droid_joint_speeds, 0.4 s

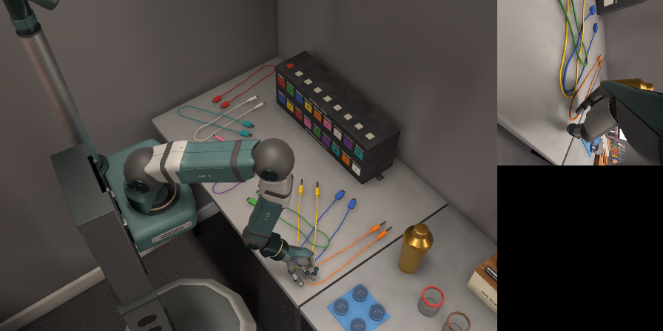R joints 39 66 129 -63 -54, 374 -279 16, -3 -60 -80, 100 2 -5, 13, tips 15 27 124, 15 67 125, 7 43 74. Torso joints 814. Base. Camera -37 -884 1497, 24 57 -78, 89 -46 -6

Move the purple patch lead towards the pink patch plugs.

[-0.03, -0.24, 0.16, 0.09, 0.00, 0.87, 0.000, 0.000, 0.000, 0.000, 0.000, 0.000, 0.000, 0.000, 0.000, 0.000, 0.000, 0.000, 0.000]
